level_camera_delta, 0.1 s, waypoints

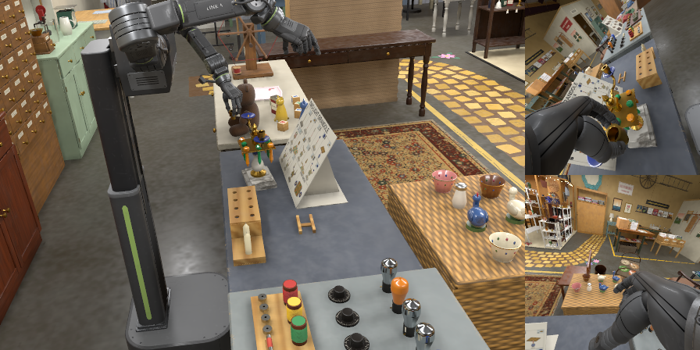R 83 338 1356, 17 87 45, 94 0 -35, 53, tips 12 -5 104, 12 84 105, 5 37 62, -8 34 55, -18 33 50. L -168 698 1904, 0 100 0, -66 0 75, 22, tips 13 -22 104, 20 -56 105, 5 -57 105, -8 -35 48, -18 -34 44. Base. Camera 961, -3 46 89, 100 7 0

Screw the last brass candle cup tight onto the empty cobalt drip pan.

R500500500501500499501t499499500i499499500m500500499l500501499 L556465525500483500485t502479492i498512497m500510496r499499499l500499499 B500500500
